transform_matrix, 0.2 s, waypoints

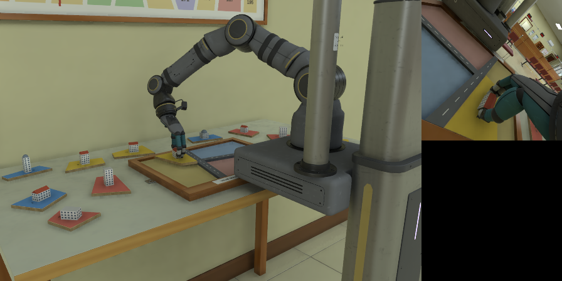R 405 210 36, 0 0 -100, -98 21 0, 31, tips 13 17 105, 18 60 105, 3 61 105. Base. Camera -526 796 378, 76 -59 -27, -61 -79 0
matrix: -0.208 -0.978 -0.001 0.405 -0.978 0.208 -0.001 0.210 0.001 0.000 -1.000 0.036; gripper: 0.031; thumb: 0.013 0.017 0.105; index: 0.018 0.060 0.105; middle: 0.003 0.061 0.105
base: 0.000 0.000 0.000

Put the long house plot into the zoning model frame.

matrix: -0.200 -0.980 -0.001 0.406 -0.980 0.200 0.000 0.210 0.001 0.001 -1.000 0.035; gripper: 0.017; thumb: 0.013 0.018 0.105; index: 0.018 0.059 0.105; middle: 0.003 0.060 0.105
base: 0.001 0.000 -0.001
